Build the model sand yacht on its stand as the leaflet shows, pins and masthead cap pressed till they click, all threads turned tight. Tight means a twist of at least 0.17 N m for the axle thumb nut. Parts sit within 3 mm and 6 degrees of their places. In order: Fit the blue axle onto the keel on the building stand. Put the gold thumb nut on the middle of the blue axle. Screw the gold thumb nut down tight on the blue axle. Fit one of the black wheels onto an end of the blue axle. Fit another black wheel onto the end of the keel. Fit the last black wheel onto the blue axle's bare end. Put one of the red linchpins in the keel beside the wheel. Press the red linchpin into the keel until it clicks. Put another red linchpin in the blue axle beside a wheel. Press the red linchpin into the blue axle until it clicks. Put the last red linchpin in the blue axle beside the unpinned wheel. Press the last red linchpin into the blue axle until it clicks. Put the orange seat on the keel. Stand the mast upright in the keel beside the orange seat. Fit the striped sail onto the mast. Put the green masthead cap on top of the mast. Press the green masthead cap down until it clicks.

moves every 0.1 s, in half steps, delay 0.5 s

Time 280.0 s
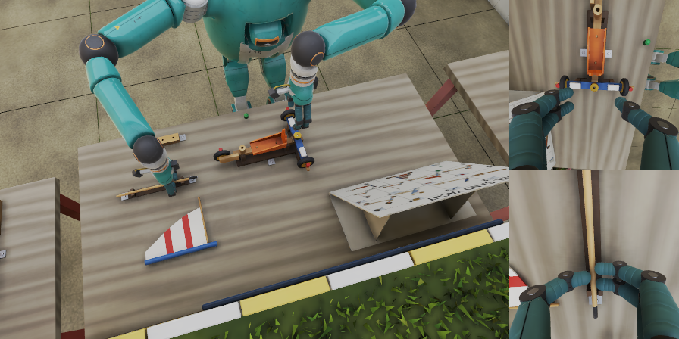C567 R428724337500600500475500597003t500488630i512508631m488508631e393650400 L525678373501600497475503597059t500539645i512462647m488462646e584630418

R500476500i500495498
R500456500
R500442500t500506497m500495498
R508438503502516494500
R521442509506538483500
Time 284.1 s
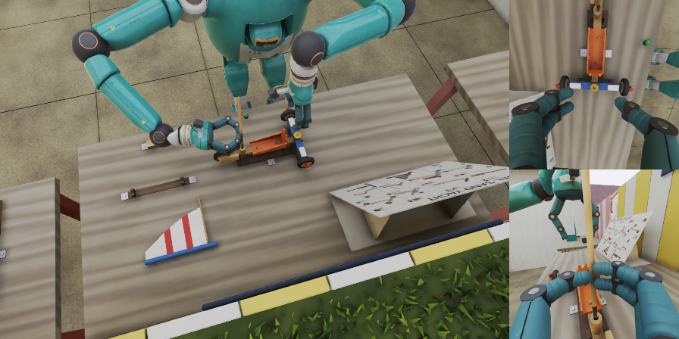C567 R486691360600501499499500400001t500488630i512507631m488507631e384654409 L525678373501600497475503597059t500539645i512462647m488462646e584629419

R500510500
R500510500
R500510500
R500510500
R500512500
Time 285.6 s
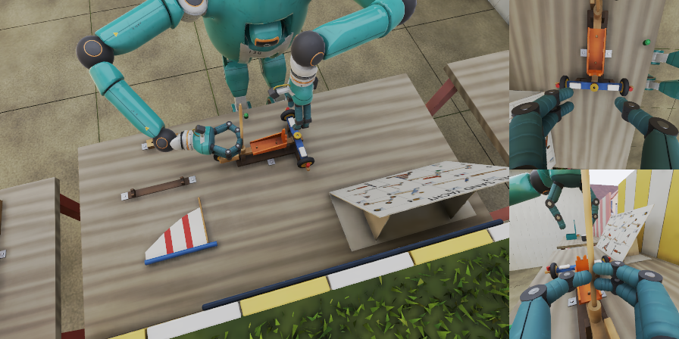C567 R486697360600501499499500400001t500488630i512507631m488507631e385657407 L525678373501600497475503597059t500539645i512462647m488462646e584629419

R500498500t500502499i500498499m500499499 L555500511494500498500
Rt500499500i500501500m500501500 L580498516492500497500
R500498500t500498500i500502500m500502500 L594498520489500498500
R490500501t500496500i500504500m500504500 L603500521488500497500
R478502500t500494500i500507500m500507500 L607500522488500497500
R462502499t500488501i500514500m500514500 L607498522486500496500e583498570
R451500499t500491501i500513500 L607498522486500496500e577498576
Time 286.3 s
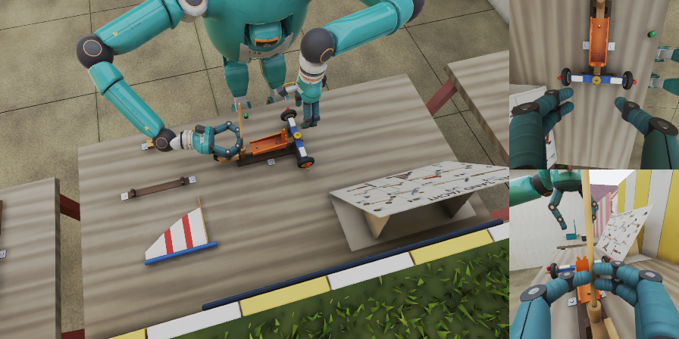C567 R486697360600501499499500400002t500488630i512507631m488507631e385657407 L535678374502600493475507597059t500539645i512462647m488462646e593629423

R445498500t500494500 L607498522489500495500e569500578
R448500500i500504499 L607500522489500495500
R467502500t500500499 L606502523489500495500
R488498500 L607498522486500496500
L609498523488500497500
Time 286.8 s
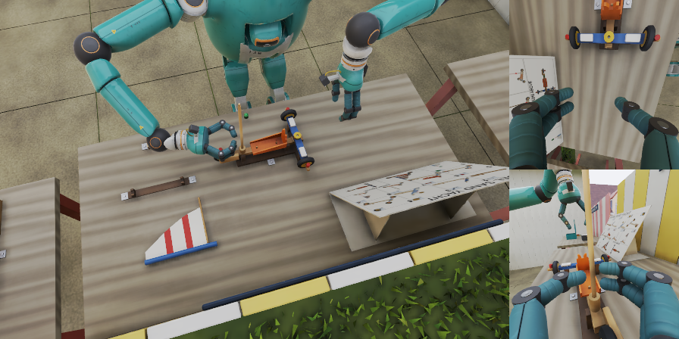C567 R478697360600501499499500400025t500477631i512519631m488519631e383655410 L564677380505598480475520595059t500539645i512462647m488462646e617630440

R500500500 L607500522488500497500
L607500522486500496500
L605500522486500496500
L592498519491500496500
L576500515492498497500
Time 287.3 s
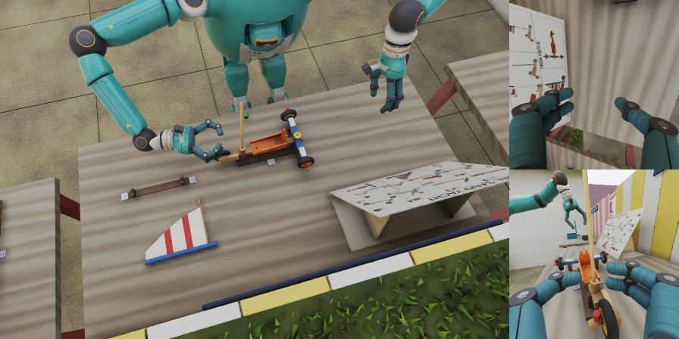C567 R471697360600501499499500400030t500476630i512523630m488523631e381654413 L593677386508595469476532592059t500539645i512462647m488462646e632632463

L542500508
L513500501498500499500
hold
hold
hold
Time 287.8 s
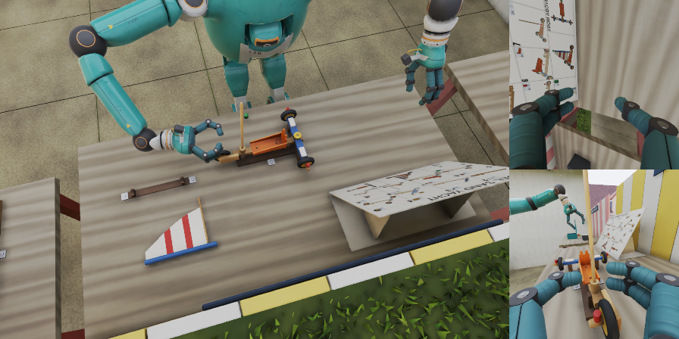C567 R471697360600501499499500400030t500476630i512523630m488523631e381654413 L619677391510591459477542588059t500539645i512462647m488462646e637634484

B501498500
B503494500
B506490500
B509486500
L498500499 B511482500
B512478500
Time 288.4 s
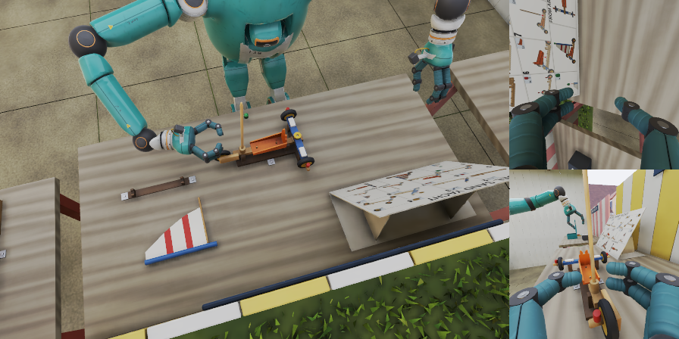C567 R471697360600501499499500400030t500476630i512523630m488523631e381654412 L620677391511590459477543588059t500539645i512462647m488462646e637634485

B514474500
B516471500
B518469500
B519467500
B520465500
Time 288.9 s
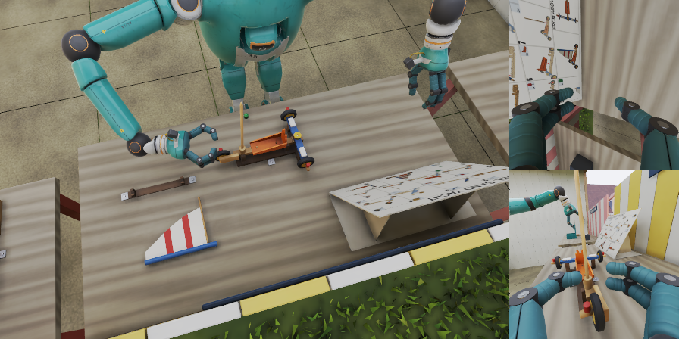C567 R466697354600501499499500400030t500476630i512523630m488523631e374654406 L615677385511590459477543588059t500539645i512462647m488462646e631634478

B521464500
B522462500
B522462500
B522462500
B522462499
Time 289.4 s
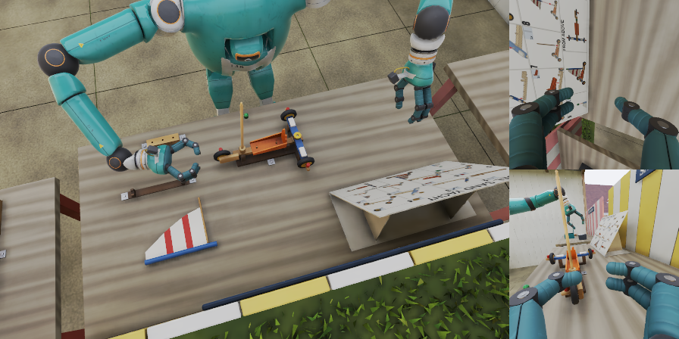C567 R452697341600501499499500400030t500476630i512523630m488523631e360654392 L601677372511590459477543588059t500539645i512462647m488462646e617634464

B522462499
B521464500
B520466500
B518468500
B517470500
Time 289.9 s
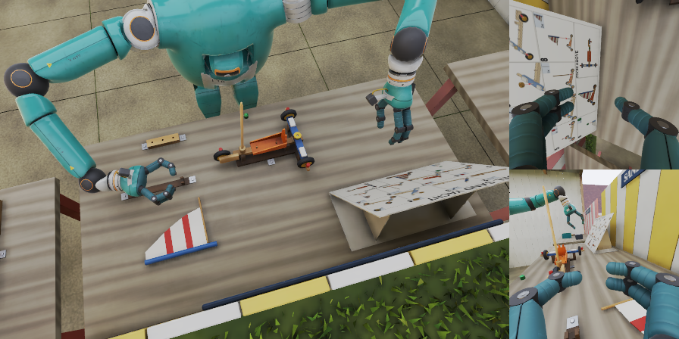C567 R435697324600501499499500400030t500476630i512523630m488523631e344654375 L585677355511590459477543588059t500539645i512462647m488462646e600634447

B515473500
B514477500
B511481500
B509484500
B507488500
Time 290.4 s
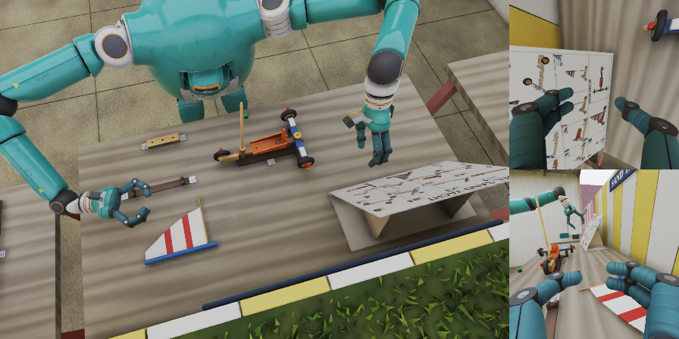C567 R420697309600501499499500400030t500476630i512523630m488523631e329654360 L569677339511590459477543588059t500539645i512462647m488462646e585634432

B505492500
hold
hold
hold
hold
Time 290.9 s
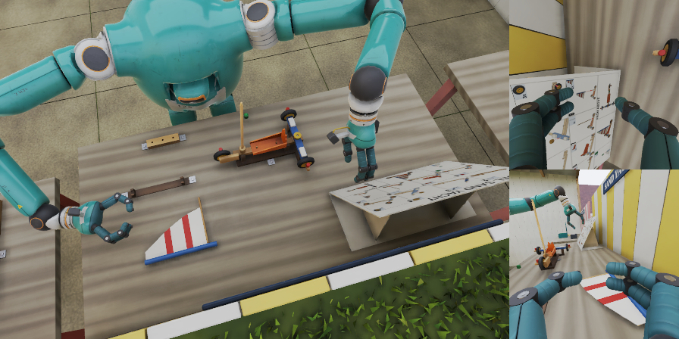C567 R411697299600501499499500400030t500476630i512523630m488523631e321654352 L560677330511590459477543588059t500539645i512462647m488462646e577634424

hold
hold
hold
R506502499475496505500t500503499i500499500m500498499
R512504496449490510500t500502499
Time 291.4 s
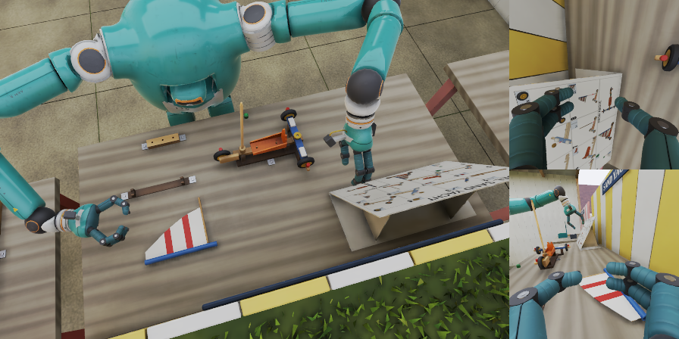C567 R410697299600501499499500400030t500476630i512523630m488523631e320654351 L559677329511590459477543588059t500539645i512462647m488462646e577634423

R519504493426486514500t500504498i500498499m500497498
R522506492414484519500t500499500i500499500m500499500
R523506491405480518500t500501500i500498500m500499500
R524508492402474515500t500503499i500497499m500497499
R524508492402470515500t500501501i500498501m500500501
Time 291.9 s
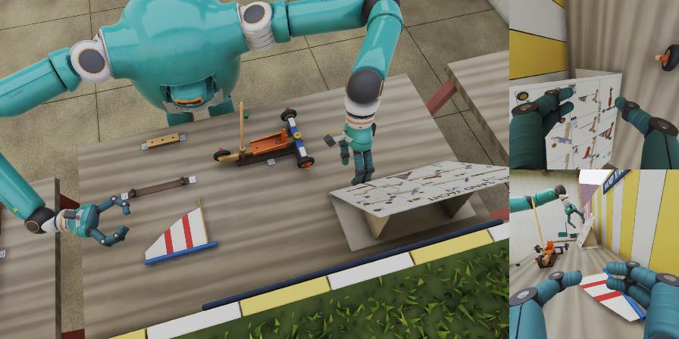C567 R411697298600504501502487401028t500477630i512523630m488522631e321654350 L559677329511590459477543588059t500539645i512462647m488462646e577634423

R524508492403466514500t500501500i500499500m500499500
R524506492404460512500t500499501i500500501m500501501
R525506490407456511500e523498475
R524508492408452510500
R524508492411446509500
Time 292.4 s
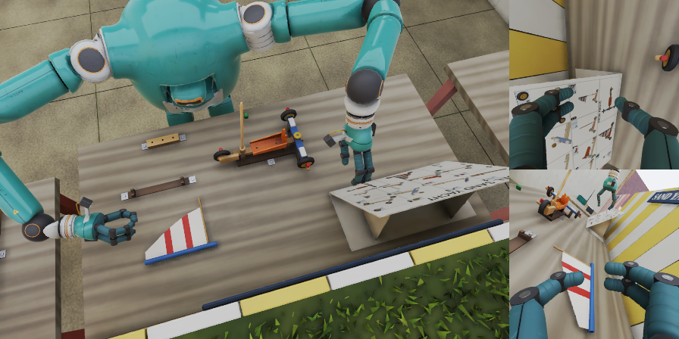C567 R417699296597524509525420445022t500480628i512520630m488519629e323655347 L559677329511590459477543588059t500539645i512462647m488462646e577634423

R524508492415442507500
R526508493416440505500
R526508493419436505500
R527508491421430504500
R525508490427428503500
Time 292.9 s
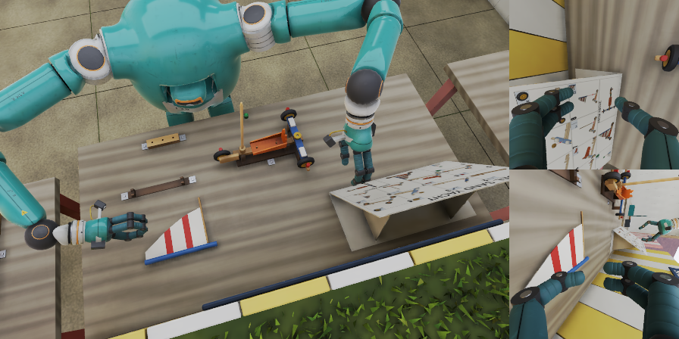C567 R423702294587546516538415538023t500479629i512520631m488520630e329655341 L559677329511590459477543588059t500539645i512462647m488462646e577634423

R524508492431424501500e546502470
R526508493433420500500e551500469
R526508493436416499500e553502470
R527510491440414497500e553506473
R527508491443412496500
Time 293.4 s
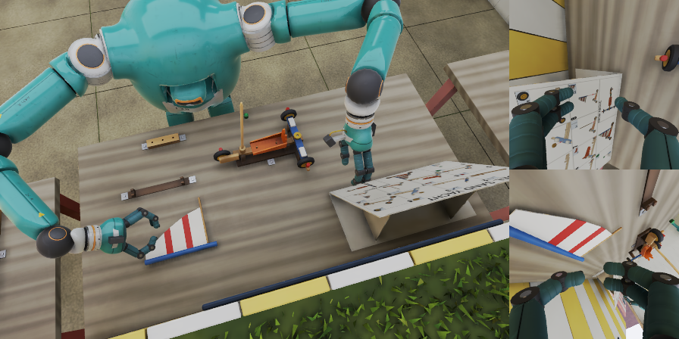C567 R430705292572566522496471596023t500479629i512520631m488520630e339658333 L559677329511590459477543588059t500539645i512462647m488462646e577634423

R527508491450410496500
R526508493454406497500
R527510491458404495500
R527508491462404492500
R524510492468402494500
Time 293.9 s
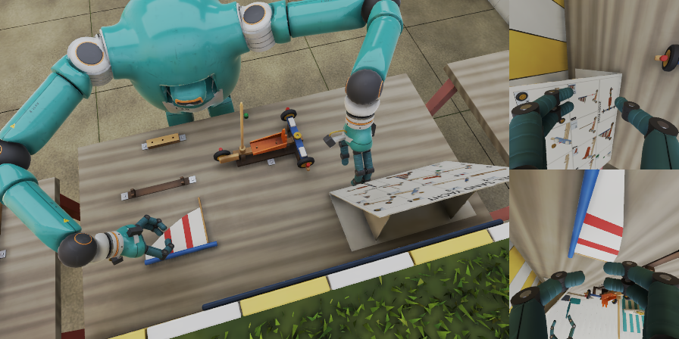C567 R436707289553580527429524566023t500479629i512520631m488520630e354659325 L559677329511590459477543588059t500539645i512462647m488462646e577634423

R527508491471398493500
R527510491477396492500
R527510491481396493500
R527510491487396494500
R527510491493398493500
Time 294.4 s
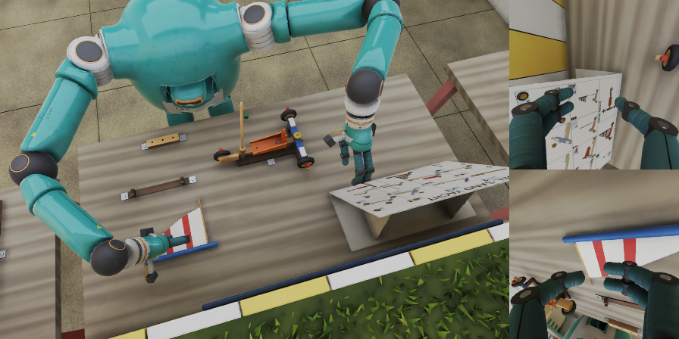C567 R442710287530590531411538476023t500479629i512520631m488520630e372660319 L559677329511590459477543588059t500539645i512462647m488462646e577634423

R524512492495404492500
R522516492496414495500
R515530495498442496500
R506540499498474499500
R500530500500492500500
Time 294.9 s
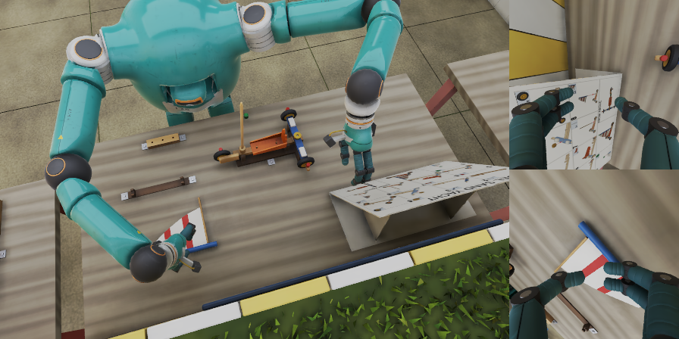C567 R449713285505594533473533409023t500479629i512520631m488520630e396659319 L559677329511590459477543588059t500539645i512462647m488462646e577634423

R500512500
hold
hold
hold
R500504500
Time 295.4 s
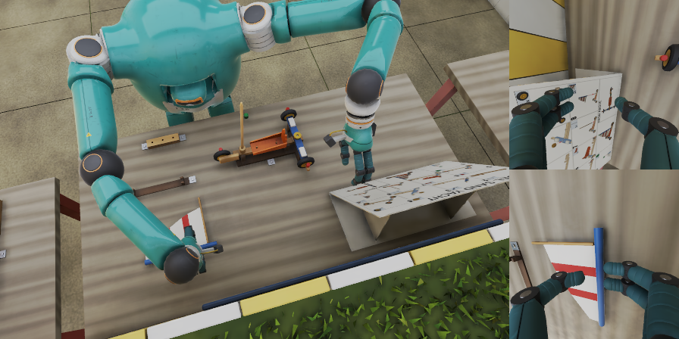C567 R452720284491595530525531408023t500479629i512520631m488520630e407661321 L559677329511590459477543588059t500539645i512462647m488462646e577634423

R500508500
R502512501501502498500
R503510499
R502510501
R500510500
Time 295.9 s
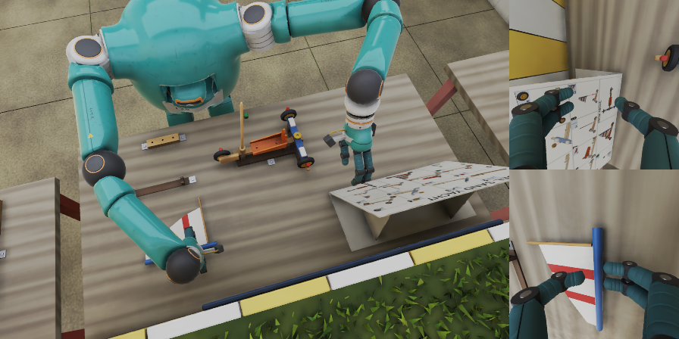C567 R452721284492595530525532408023t500479629i512520631m488520630e407661321 L559677329511590459477543588059t500539645i512462647m488462646e577634423

R500512500
R500512500500502500500
R500512500
R500510500
R502508501
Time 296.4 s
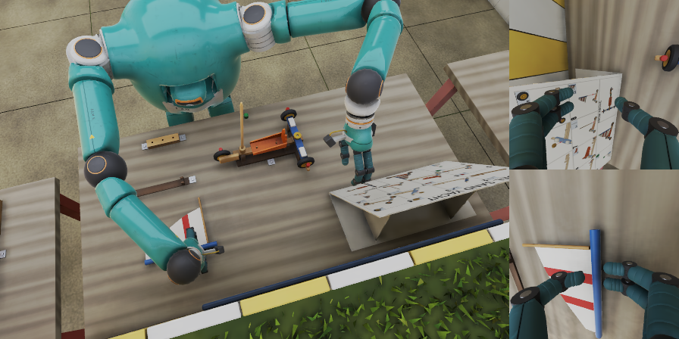C567 R453724284492595531524532408023t500479629i512520631m488520630e408663321 L559677329511590459477543588059t500539645i512462647m488462646e577634423

R500508500
R500506500
R500506500
R500506500
R500500500
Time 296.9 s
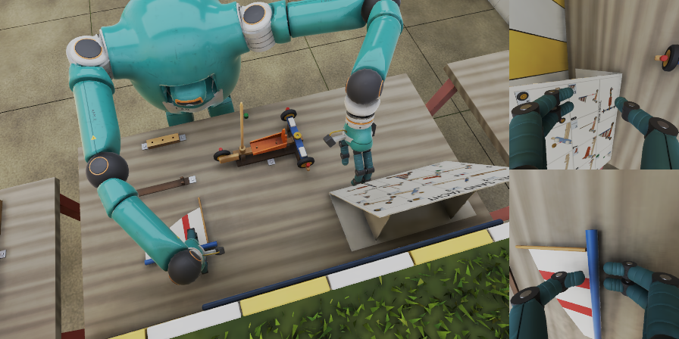C567 R453727284493595531523532408023t500479629i512520631m488520630e408664322 L559677329511590459477543588059t500539645i512462647m488462646e577634423

hold
hold
hold
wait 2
Rt500502500i500498500m500499500
Rt500505500i500495500m500495500
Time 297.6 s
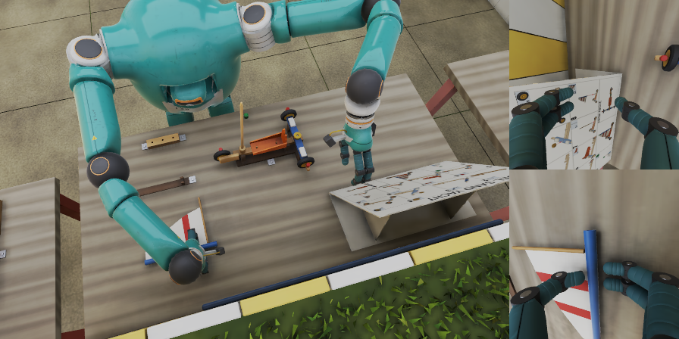C567 R453728284493595531523532408023t500479629i512520631m488520630e408665322 L559677329511590459477543588059t500539645i512462647m488462646e577634423

Ri500495500
Rt500504500i500495500m500495500
Rt500503500i500495500m500495500
Rt500503500i500495500m500495500
Rt500503500i500495500m500495500
Rt500498500i500495500m500495500
Rt500500499i500499499m500499499
Rt500506496i500496497m500496497
